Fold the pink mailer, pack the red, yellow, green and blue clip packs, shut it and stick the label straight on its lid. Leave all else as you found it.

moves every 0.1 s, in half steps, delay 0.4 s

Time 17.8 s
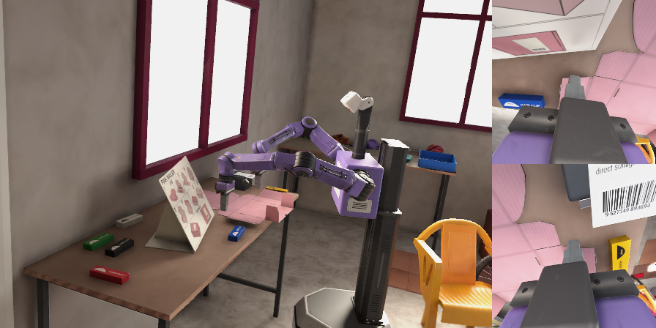C514 R529672833501600501539499592000e594589878 L489669731500600498538502593000e569604705

hold
L500500500
hold
hold
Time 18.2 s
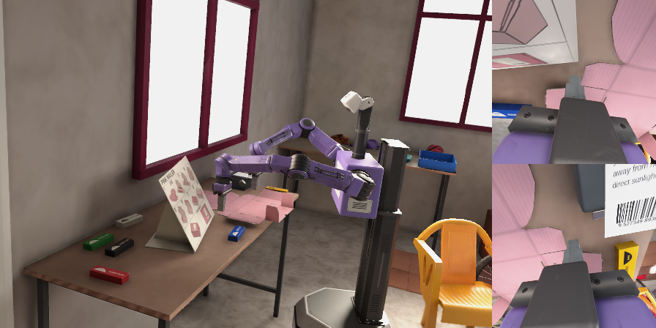C514 R527672832501600500539500592000e593590877 L488672736500600500538500592000e567607710

R500522497 L500522500
R500544497 L500542500
R498548496 L500548503
R496534495 L501536506
R496516489 L504518511
R496506485 L508508516
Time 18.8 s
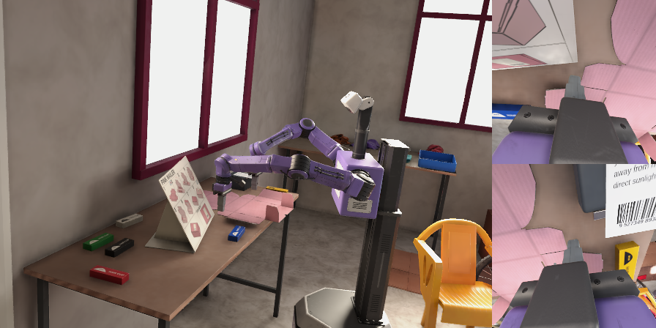C514 R527674832500600500539500592000e592591876 L488674737500600500538500593000e567608710

R496502485 L506502515
R496500489 L504500511
R496496495 L502496504
R500492497 L503492502
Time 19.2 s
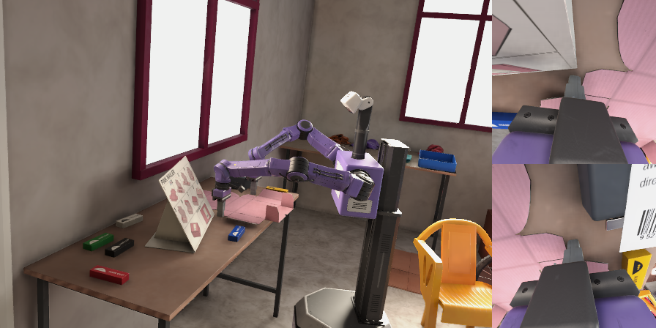C514 R527679831501600500539500592000e590592875 L488680737500600500538500593000e566610711

R500484497 L502484504
R499476494e506496505 L504476505
R498466493499500502500 L504466508
R496460489 L506460512
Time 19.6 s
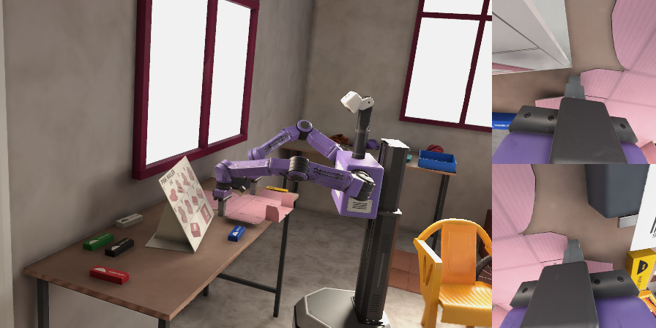C514 R526680830501600500539499592000e589592874 L488680739500600499538501593000e566609711

R494456485 L507458518e503486500
R493460482 L507462518
R496482492 L503484510
R500508503 L497508498
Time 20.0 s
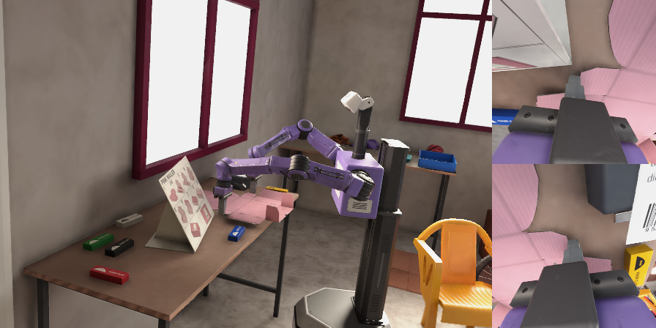C514 R526676829501600501539499592000e590591874 L489676739500600499538501593000e567607711

R504528511 L494528491
R505534514 L494536488
R506528515 L495528486
R508518516 L495520484
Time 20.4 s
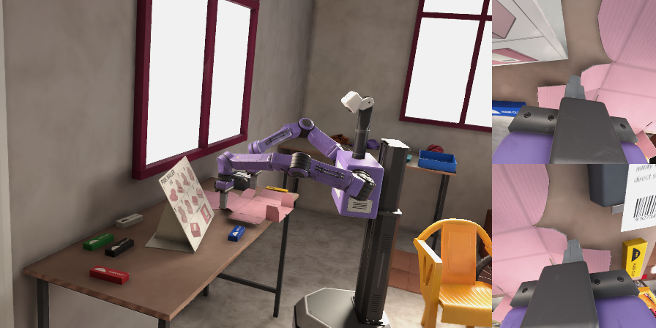C514 R525670827500600500539499592000e591589873 L490670741500600499538501593000e567605711

R508518513 L495518486
R504522508e497514510 L496520492
R498520496496500502500 L500518503504500498500
R494512488493500502500 L504510511508500496500
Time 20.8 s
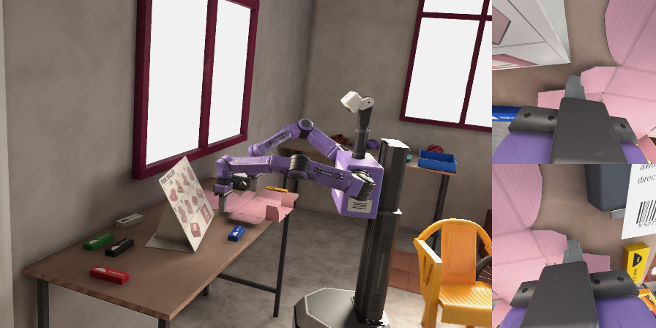C514 R526675829500600500538500592000e591591874 L489675739500600500538500592000e567608711

R494496488489500504500 L506498512511500496500
R496484489489500504500 L507484510511500496500
R496472489489500504500 L506472512511500496500
R495464484489500504500 L505464516511500496500
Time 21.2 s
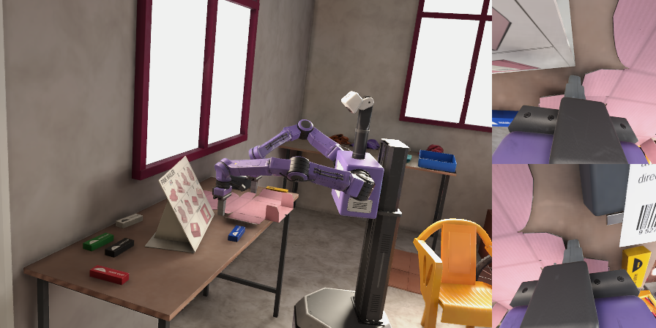C514 R526679830500600499539501592000e591593876 L488679738500600501538499593000e566610710

R489458474489500504500 L510458527511500496500
R488454463489500504500 L515454536511500496500
R482458454492500504500 L520460547
R481468448e485496474 L520470553
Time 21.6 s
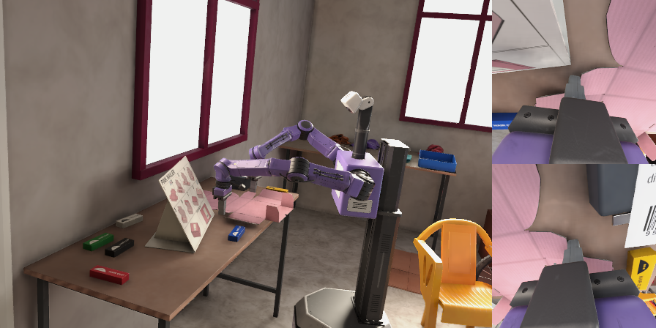C514 R526677829498600494538507592000e592593878 L489677740503600506538493592000e566610710

R478480443 L522482557
R475486441 L521486558503500500500
R474492435 L526492565
R473502432 L529502567e502490514
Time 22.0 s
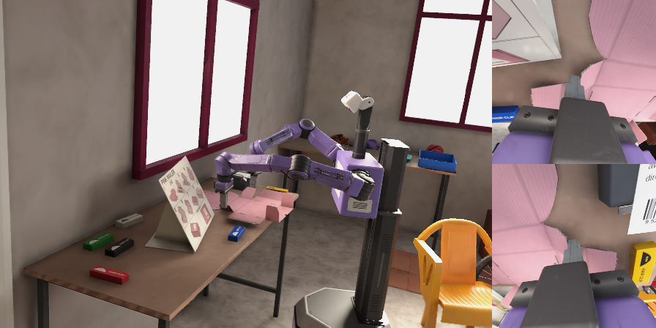C514 R524669823495599488538513592000e592591876 L491668745505599512538487592000e567606711

R475516434 L528516566e498500516
R476530439 L524530561
R478542449 L522544551
R483552460 L517552540
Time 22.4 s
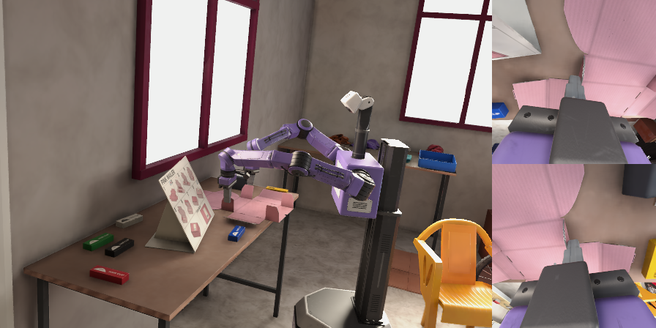C514 R519666813495599488538513592000e587591867 L495666755505599513538486592000e568603713

R489552472 L511550528
R493544482 L507544518
R496528492 L503528510
R498514496 L502514504
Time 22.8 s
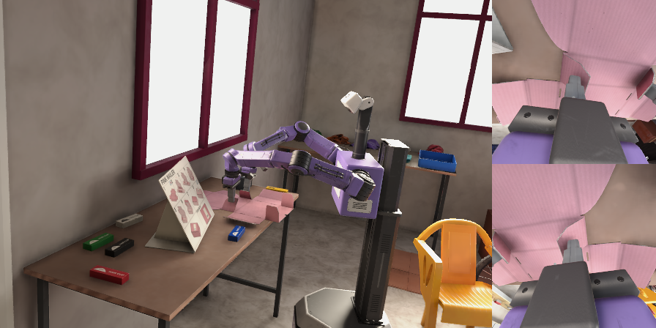C514 R515671803495599488538513592000e582595859 L499671765505599513538486592000e567604715

hold
hold
R506470515e512488521 L496478489
R516434532e526470539 L491448476
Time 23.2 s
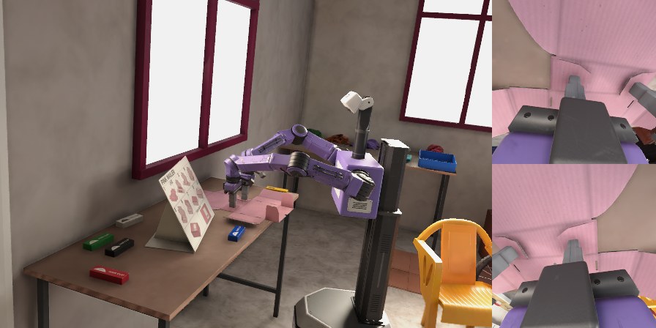C514 R514677801495599488538514591000e580597857 L500678768505599513538486592000e567606716

R530404550503500500500 L483422460497500500500
R548400549507500498540 L482412451
R559426512512500494540 L477420440493500502500
R561458466513500492540 L474432435492504504540
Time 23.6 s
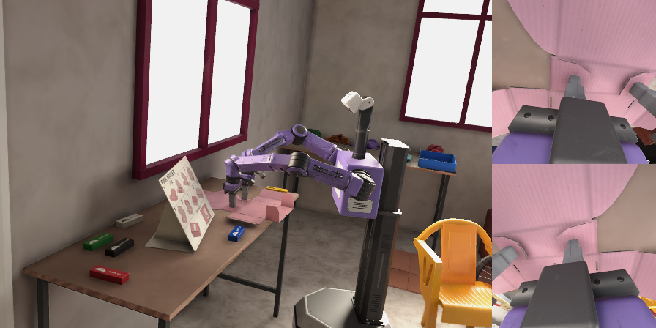C514 R514677801495599488538514592000e580597857 L501677768505599513538486592000e567606716

R556488419515500494540e497472440 L479454454492528504540
R548506396514500495540 L488474476495558504540
R541526388511500496518 L497490498496580502540
R533544397508500496500 L499496504499588502500e492524514
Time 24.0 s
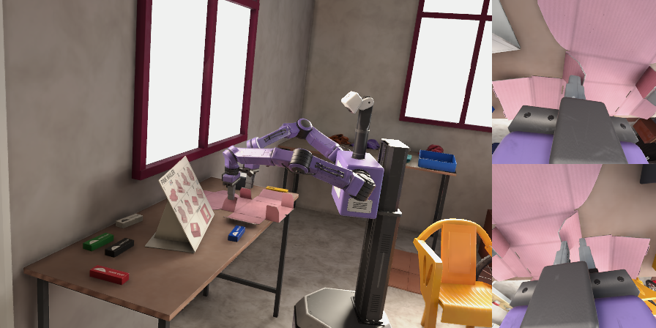C514 R522661807496600491538510592047e588586862 L497663759504599511538488592000e569601714

R523566417 L500496507499590502500
R512580444 L500496507499590502500
R506568469e479534474 L500494507499590502500
R502546487 L500496510499590502500
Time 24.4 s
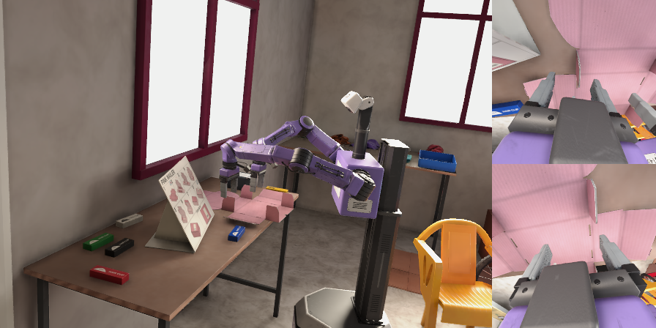C514 R530663791499600499538502592094e585585848 L495658755505600506565492576080e568602716

R501522496 L500496507499590502500
L500496507500590503500
L499496504500586503500
L498496506500578503500
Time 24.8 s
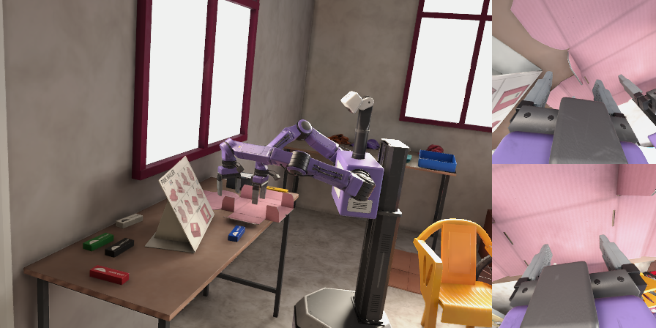C514 R532674781500600500539500592094e582590842 L495657756507600503594493533080e567606719

L499496504499558502500
L499496504499536502500
L500498503499518502500
hold
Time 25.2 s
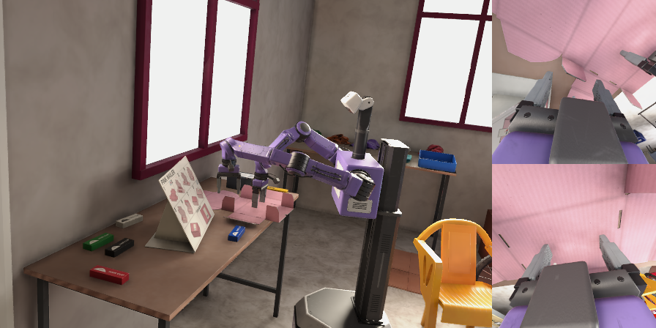C514 R532676781500600500539500592094e581591842 L495657757506600500598494483080e567607721

hold
hold
R500510500 L502520501
R503520500 L502540501e495518484
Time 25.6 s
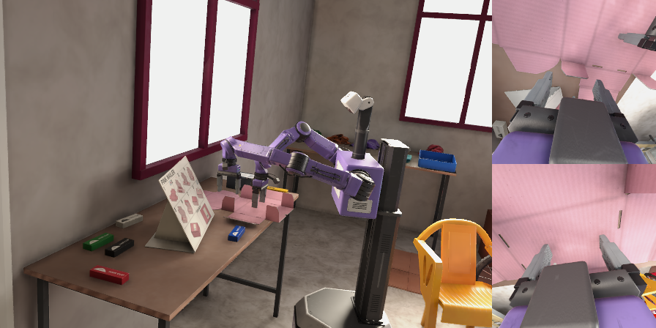C514 R532676781500600500539500592094e581591842 L494656758505600498593495463080e567607722

R503528500 L503558500
R500528500 L503564500
R500526500 L503564500
R500528500 L504560501
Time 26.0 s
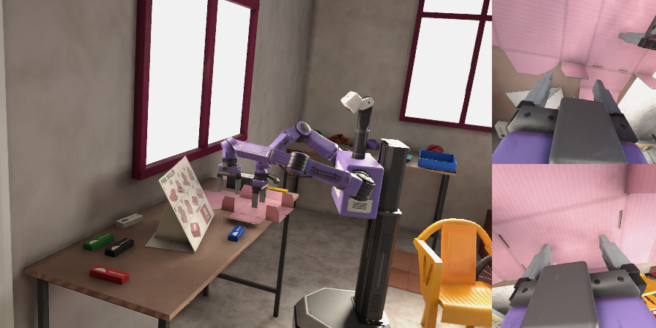C514 R532677781500600500539500592094e581591842 L495659758505600498592495462080e567607721

R500530500 L510538497500500497500
L518512493
L520484490498500493500
L518468489497500490496
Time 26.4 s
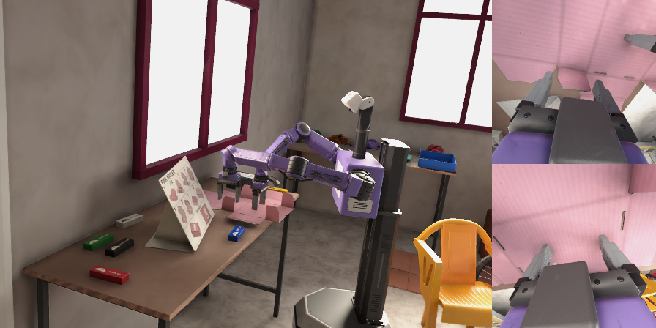C514 R532679781499600500539500592094e580592841 L496669758505600498592495462080e566611718

L521462488495500486500
L525462486494500485495
L531464486493500482500
L536468482493502482500
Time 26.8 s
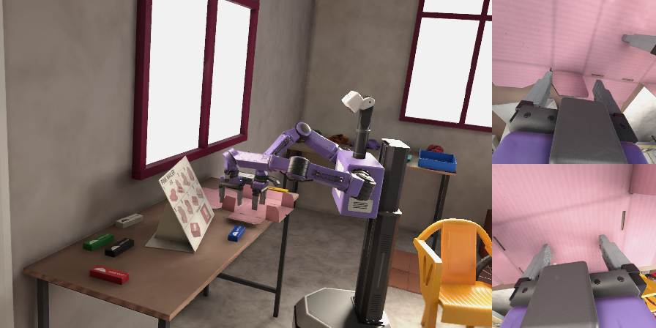C514 R532679781499600500538500592094e581592841 L498669757506600497592493462081e566610715

R496530502500502500500 L540474480493502480500
L543480480493500482500
L546488479495500484500
L547498478495500486500e510486460
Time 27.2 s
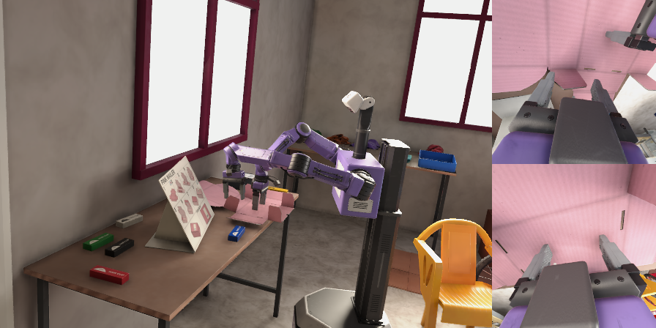C514 R533679780500600500538500593094e580592841 L504661755514599494591485462072e567606714

L547506478e512488451
L544514478
R496530502 L537518480497500490500
L529518484496500489500
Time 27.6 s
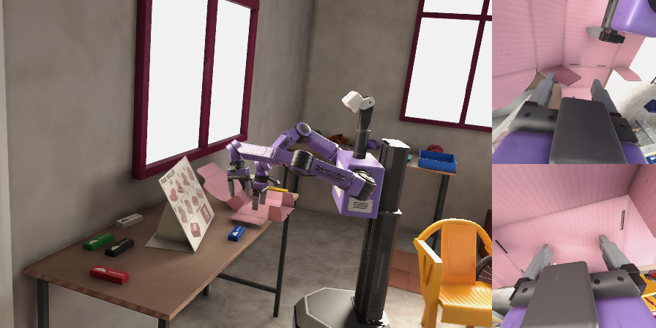C514 R533679780500600500538500593094e580592841 L511657752521597491590477462072e568602710

L521520488495500486500
L517522490495500486500
L514528491495500486500
L510532493
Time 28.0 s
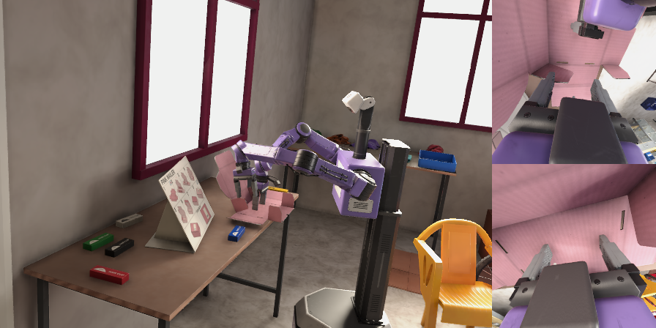C514 R533679780499600500538500593094e580592841 L518657749522597490589476462072e570600703

L504532495
hold
hold
hold
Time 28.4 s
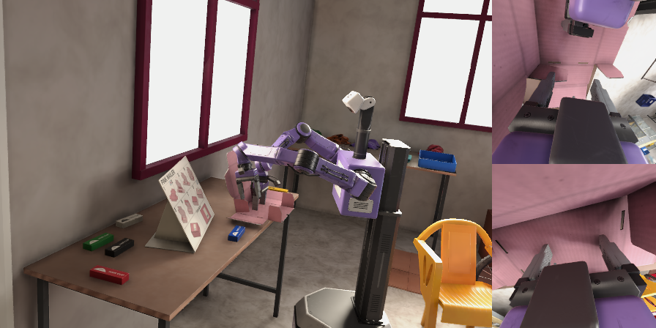C514 R533679780499600500538500593094e580592840 L522658747527596488588471463071e571599702

R496508502
R496492502e503496510 L494528498499500492500
R496488502e494514528
R497488500e482542544
Re474566551 L498518499
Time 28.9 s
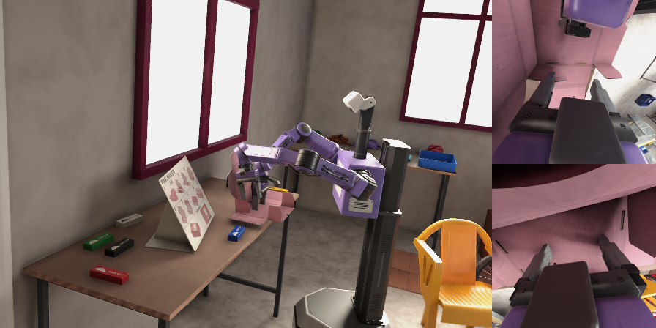C514 R533679780499600500538500593094e580592840 L522659747527596488588471463070e571599701

R497498500e472580547
Re474588541
Re478592533
Re482596527
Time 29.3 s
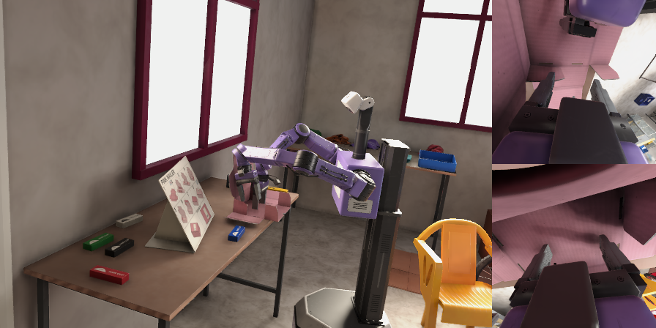C514 R533677781500600500538500592094e578597846 L521660747528595488588469463071e571600702

Re487600520
R505494496500500500460e492588511
R533470482500500500460e496542505
R565450464500500500460e499492494
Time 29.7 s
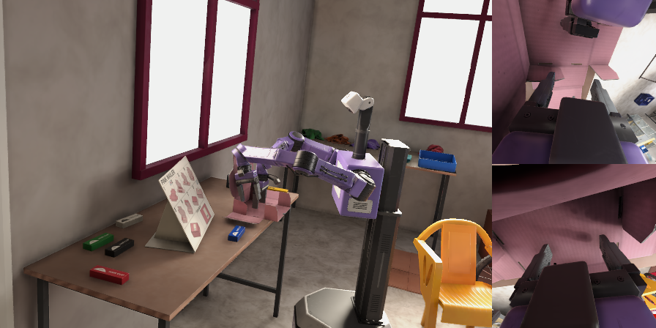C514 R533677781500600500538500592094e575612852 L521660747528595488588469463071e571600702

R592456444500500500460e499470484
R606476429502500501460e498466469
R608496416502500504478e496476449
R603506407504500508500e496478429
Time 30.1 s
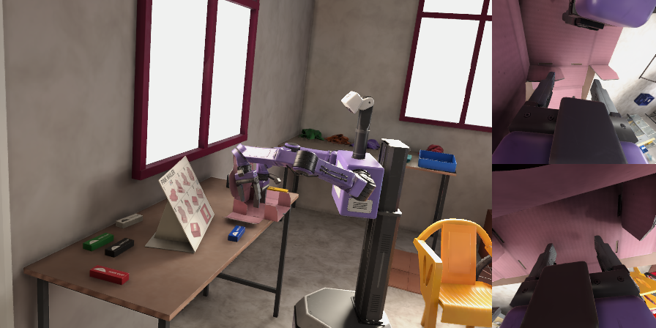C514 R536674779500600500538500592053e574621854 L521660747528595488588469463071e571600702

R594512398506500512500e499478409
R581516393508500516500e505476391
R553514382508500519500e514480375
R524512378509500522500e524488365
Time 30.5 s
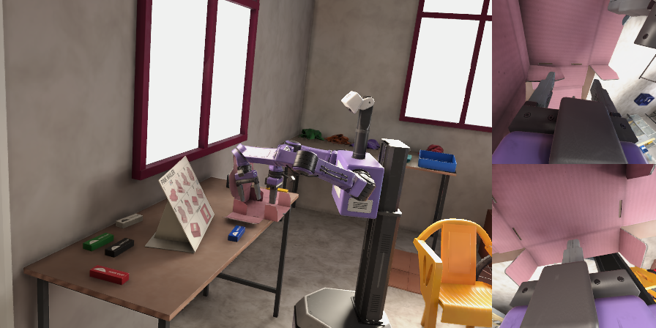C514 R553670767498600501538500592000e573616847 L521660747528595488588469463071e571600702

R491510378507500520500e532500364
R472508391506500519500e537510375
R469506422503500512500e529518414
R475504454501500508500e518518449
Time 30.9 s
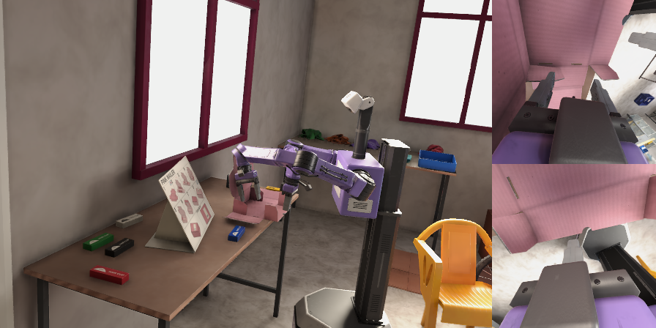C514 R564672752490599505539499592000e574613833 L521660747528595488588469463071e571600702

hold
R490502493
hold
hold
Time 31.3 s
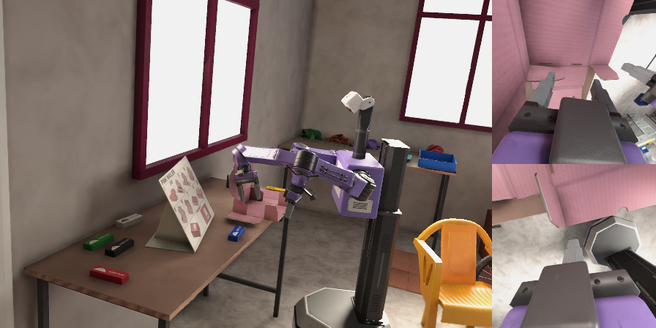C514 R562673732479597510539499592000e580614810 L521660747528595488588470463071e571600702

hold
hold
hold
R494502501
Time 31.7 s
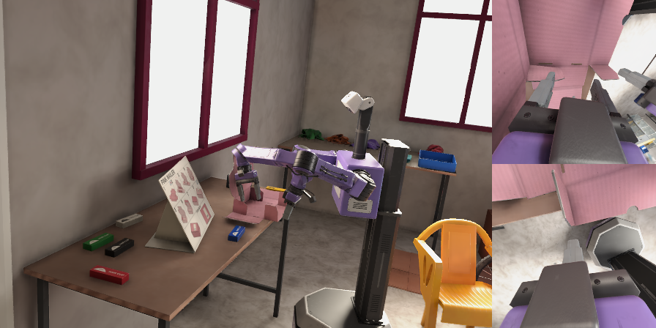C514 R561673731477597509539500592000e580615809 L521660747528595488588469463071e571600702

hold
R494504501
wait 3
R494500511500494500500
R491500518500488500500
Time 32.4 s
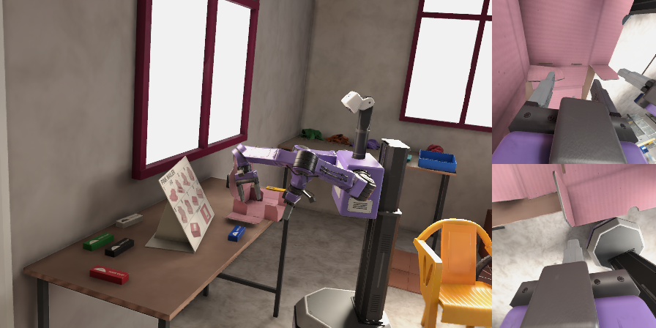C514 R561673731477597509539500592000e580615809 L521660747528595488588469463071e571600702

R491500518
hold
R496502505
hold
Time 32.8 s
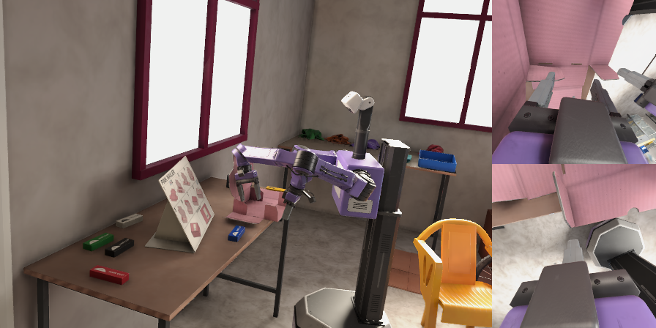C514 R560673732477597509536500593000e579615811 L521660747528595488588470463071e571600702

R497502500
hold
R493502500497500500500
R485502504492500501500
R480502507488500503500e486514532
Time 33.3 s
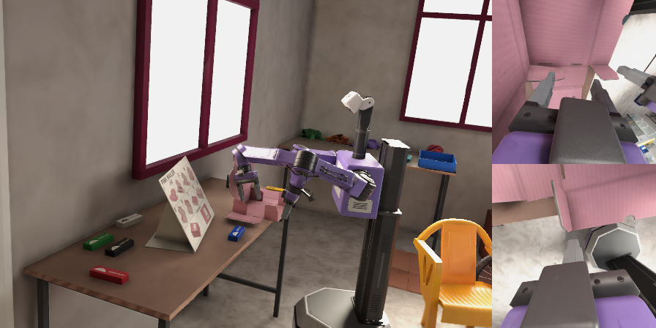C514 R560673734477597508534500594000e579615813 L521660747528595488588469463071e571600702

R476502509488500503500
R477496508489500504500
R478488506489500504500
R478478506490500507500
R473470510492500507500
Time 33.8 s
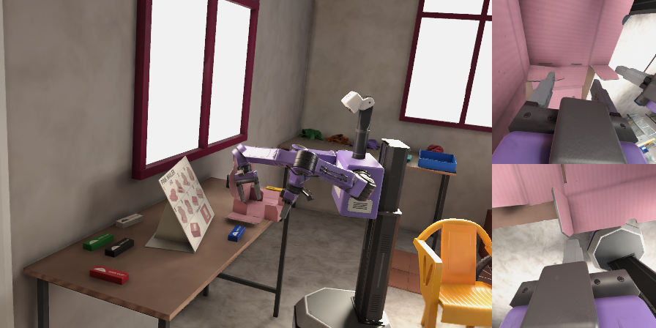C514 R557673734475597503534506594000e577617816 L521660747528595488588469463071e571600702

R463466512497500508500
R456466515500502507500e498492513
R448470519501502508500
R443478519502502507500
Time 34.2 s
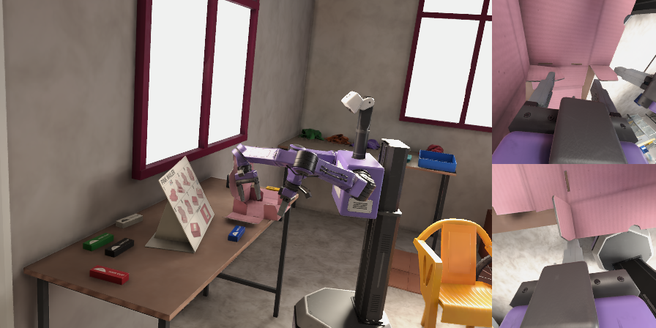C514 R555670735472596497533513593000e576616821 L521660747528595488588470463072e571600702

R446486519502502507500
R454494515
R476504509503502502500
R503512500504500498500
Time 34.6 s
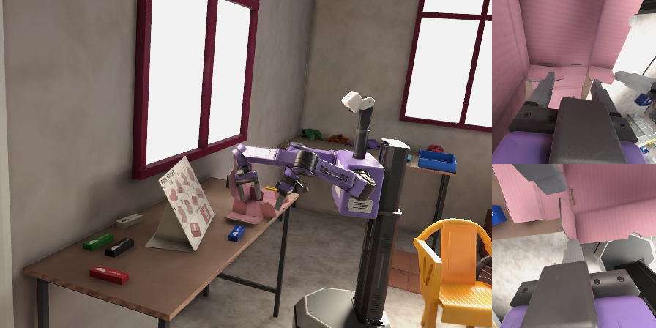C514 R550665737469595496533514593000e575614822 L521660747528595488588470463072e571600702

R526522492505500494500e503504482
R537528488507500490500e505508476
R547536488508500489500e505514474
R562544487512500487500e508510469
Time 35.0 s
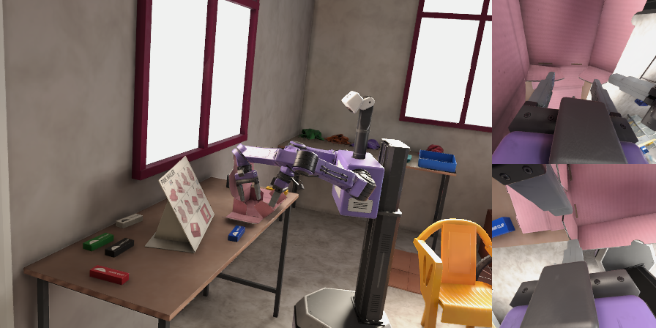C514 R545662739467594497533514593000e575613823 L521660747528595488588470463072e571600702

R564558495512500487500e505516476
R548574509514500488500e502522484
R522570524510500493500e496522502
R500550530e492518517
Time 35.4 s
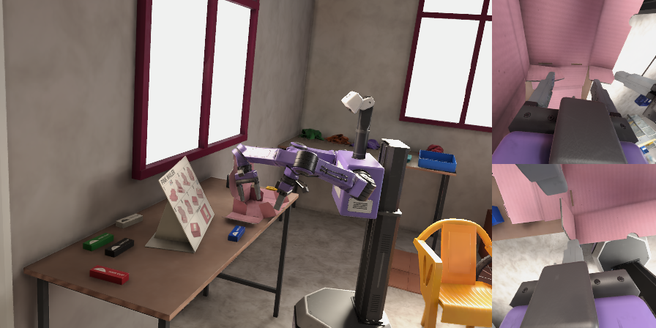C514 R553667736472596501534508594000e576614819 L521660747528595488588470463071e571600702

R488516529503500500500e493504520
R483490520502500504500e496494512
R478472513504500508500
R473462510506500515500
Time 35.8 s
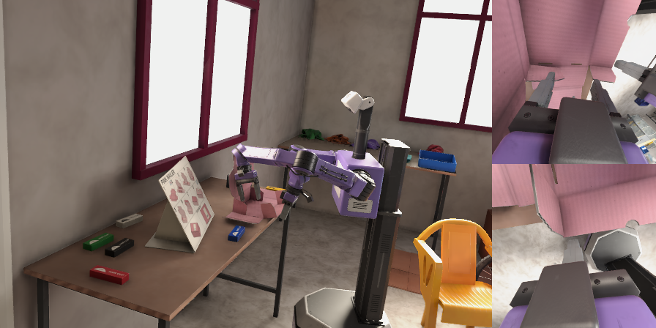C514 R559677738477597507534501594000e577617817 L521660747528595488588470463072e571600702

R463460512507500518500
R456460515507500520500
R451466516507500520500e504476501
R447472518509500522500e503486500
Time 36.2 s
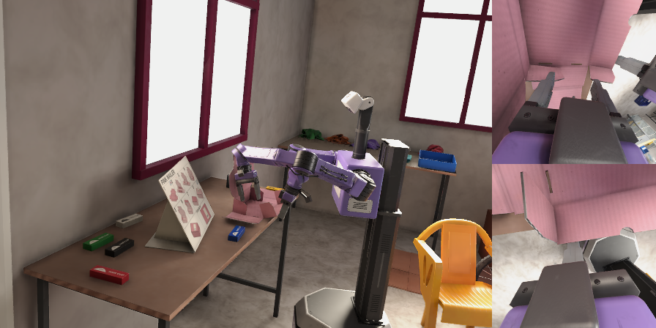C514 R557675741474596509533500594000e576617820 L521660747528595488588470463072e571600702

R448480516507500520500
R452488517505500516500
R459492514 L504516498500496500500
R466496512 L506520499503490510500
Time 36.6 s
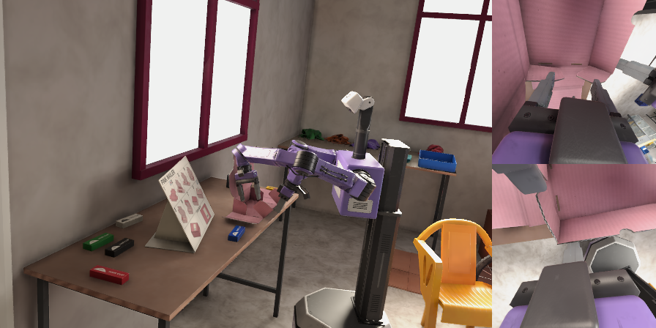C514 R550668744463592513533500594000e577611820 L521660747528595489588470463072e571600702

R473498510 L507524500507488520500
R480500507 L506526499510490527500
L504526498511496526500e520508440
R490500503502502501500 L505524496507498520500e516512452
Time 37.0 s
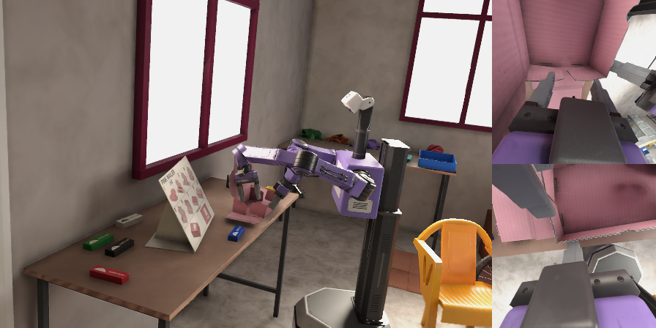C514 R544667746457589515533500594000e577610821 L521660747525596490589473464072e571600700

L504522498505500514500
L504518498504500508500
hold
L502516497501500498500
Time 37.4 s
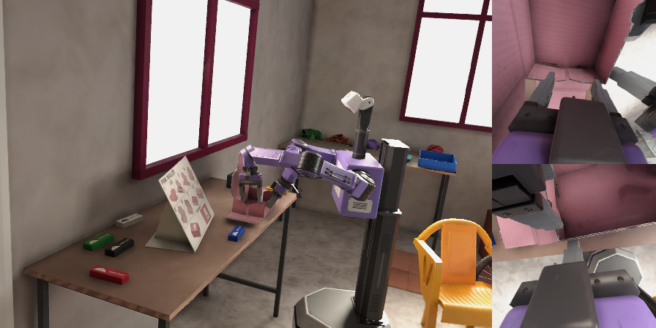C514 R542667747456589515533500594000e577610821 L522662748510599496594489466072e574599692

hold
hold
R496502499
hold
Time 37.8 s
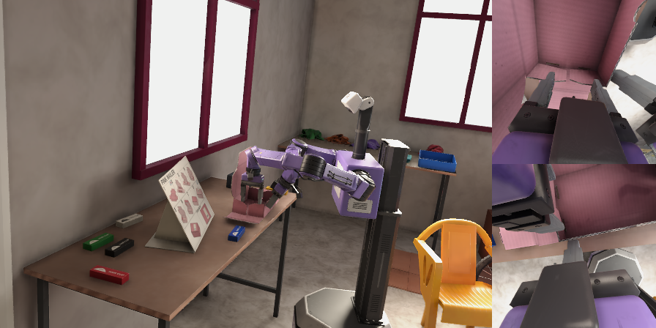C514 R542666747456589516534500594000e577610821 L522663748503600499594497466072e576600687

R497496500
R512468504500496497500e499488512
R529440514498494493500e500468530
R537440550494494485500e493466570
R535458589492496477500e488476609
R530478623492498471500e489490637
R528488636491500468500e498500649 L501516498
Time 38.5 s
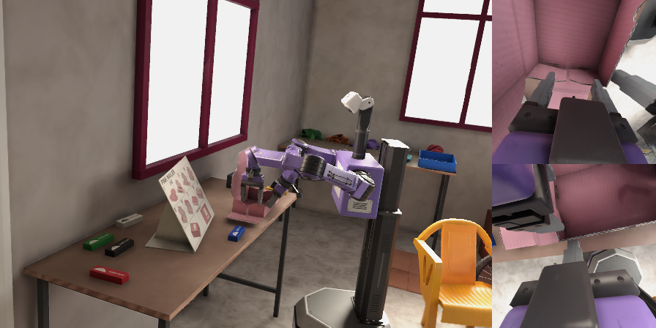C514 R542665747456589516534500594000e577610821 L522663748503600499594497466072e576600687

R527492640491502468500e508508649
R524492641493502470500e521510646
R516496642496500472500e529516637
R507500643499500474500e538518626
